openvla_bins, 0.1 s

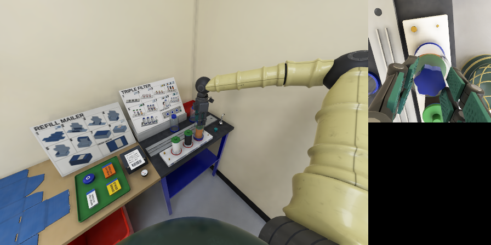R 101 -12 780, 0 78 63, 24 61 -76, 42. Base. Head -16 39. Camera 1466, 0 -78 -63

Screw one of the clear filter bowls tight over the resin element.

128 128 128 128 128 128 112 128 128 128 128 128
